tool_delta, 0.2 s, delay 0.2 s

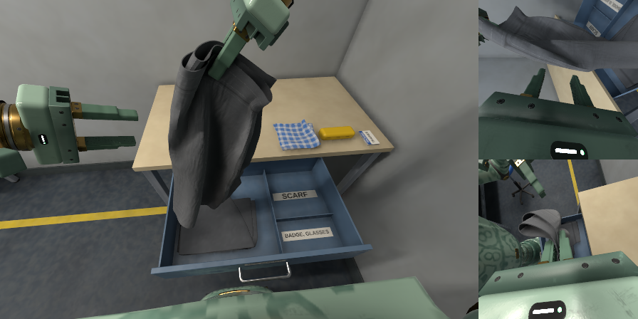R -37 141 302, -61 79 -6, -9 0 100, 7. L -201 225 248, 77 44 47, -42 90 -16, 50. Base. Head -6 52. Camera 1389, 0 79 62, 100 0 0

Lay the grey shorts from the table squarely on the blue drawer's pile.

R497499504500494500501 L499500456497500492500 B500500500
